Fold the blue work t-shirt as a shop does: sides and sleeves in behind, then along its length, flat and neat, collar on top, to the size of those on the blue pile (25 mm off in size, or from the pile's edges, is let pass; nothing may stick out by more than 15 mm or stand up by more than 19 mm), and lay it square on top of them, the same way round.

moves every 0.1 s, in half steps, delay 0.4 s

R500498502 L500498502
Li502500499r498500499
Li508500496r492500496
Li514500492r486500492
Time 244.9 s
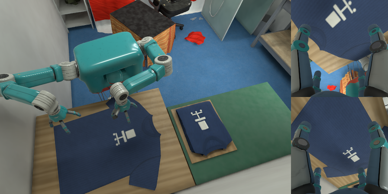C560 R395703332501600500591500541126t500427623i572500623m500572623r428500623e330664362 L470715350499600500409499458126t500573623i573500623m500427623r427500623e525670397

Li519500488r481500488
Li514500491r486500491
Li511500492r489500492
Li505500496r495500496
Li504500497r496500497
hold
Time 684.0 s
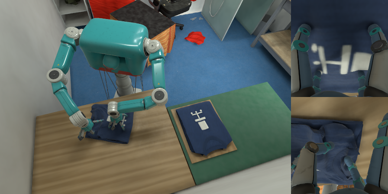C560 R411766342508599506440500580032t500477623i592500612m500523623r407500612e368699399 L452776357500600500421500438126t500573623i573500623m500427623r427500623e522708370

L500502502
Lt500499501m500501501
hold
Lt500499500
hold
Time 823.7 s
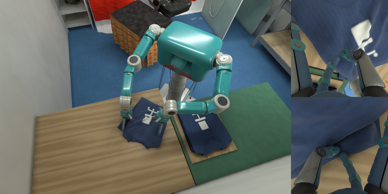C560 R467779365497599487402500522005t500491623i596500609m500509623r404500608e482718443 L523759352474597501403474505006t500510623i593500611m500490623r406500611e608713361

L474514532501500506500i504500496m500501500
L474514530501500506500t500499500
L472516528501500506500
Rt500497502 L474518528
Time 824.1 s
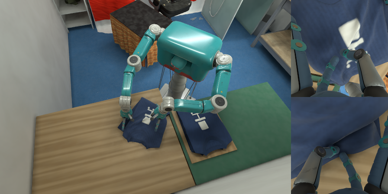C560 R467779365497599487402500522005t500491623i596500609m500509623r404500608e482718443 L517762359470595501405470505008t500511623i592500612m500489623r404500609e606715362

L473520524500500502500
Rm500501500 L471522523
L469522521
L472520516
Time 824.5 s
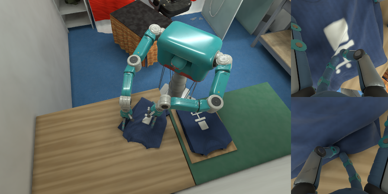C560 R467779365497599487402500522005t500491623i596500609m500509623r404500608e482718443 L511765366466594502406466504006t500510623i592500612m500490623r404500608e602718363

L478518513
L483514509
L489508506
Rt500496502 L494502503
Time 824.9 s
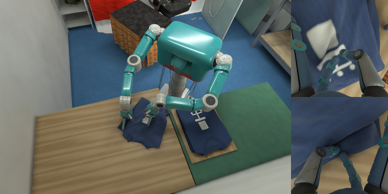C560 R467779365497599487402500522005t500491623i596500609m500509623r404500608e482718443 L505771371466594502406466504006t500510623i592500612m500490623r404500608e596721367

L498498502
hold
hold
hold
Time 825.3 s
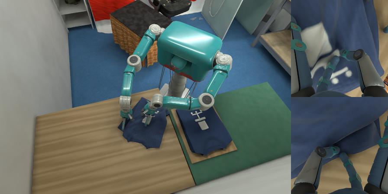C560 R467779365497599487402500522005t500491623i596500609m500509623r404500608e482718443 L501774372466594502406466504006t500510623i592500612m500490623r404500608e592723369

hold
L500500500
L498506500
L496510501
L494512501
L496508501
Rm500500501 L498504500
hold
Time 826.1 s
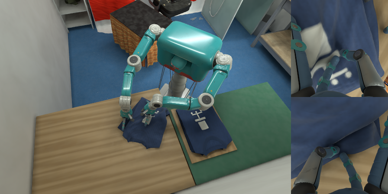C560 R467779365497599487402500522005t500491623i596500609m500509623r404500608e482718443 L501775372466594502406466504006t500510623i592500612m500490623r404500608e591723370

hold
L500500502
Rt500495502
hold
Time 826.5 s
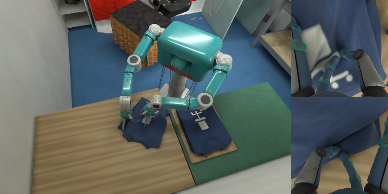C560 R467779365497599487402500522005t500491623i596500609m500510623r404500608e482718443 L500777372466594502406466504006t500510623i592500612m500490623r404500608e590724370

Lm500500501
Rt500496502m500501500
hold
hold
Rm500501500
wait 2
L500500502m500498500
L501500506
L503500510m500498501
L506500513
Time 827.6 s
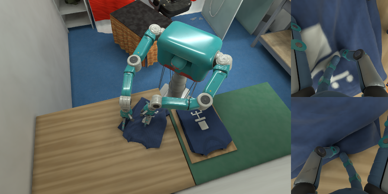C560 R467779365497599487402500522005t500491623i596500609m500509623r404500608e482718443 L500777372466594502406466504004t500510623i592500612m500492623r404500608e590724371

L506500515
L506500515m500497501
L506500515m500496502
L508502515
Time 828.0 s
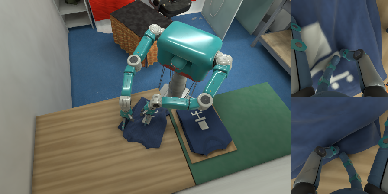C560 R467779365497599487402500522005t500491623i596500609m500509623r404500608e482718443 L501777374466594502406466504004t500510623i592500612m500492622r404500608e591725370

L508502515
L506500515m500495502
L506500515m500494503
L506502515m500493503
